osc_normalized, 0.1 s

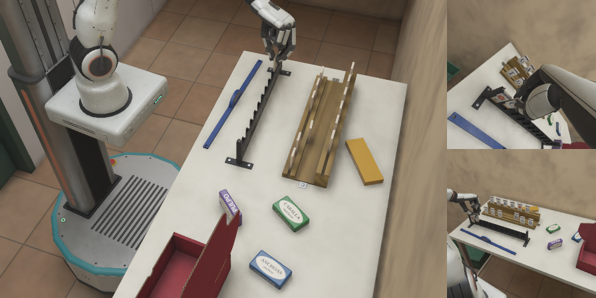R 499 374 119, 13 -33 -94, 99 13 9, 2, tips 22 53 176, 34 75 178, 8 76 177, -15 61 79, -31 60 72. Base. Camera 934 -836 1118, -31 58 -75, 89 45 -2

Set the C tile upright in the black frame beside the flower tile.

[-0.001, 0.000, -0.014, 0.000, 0.000, 0.000, 1.00, 0.000, 0.000, 0.000, 0.000, 0.000, 0.000, 0.000, 0.000, 0.000, 0.000, 0.000, 0.000, 0.000, 0.000, 0.000, 0.000, 0.000, 0.000]
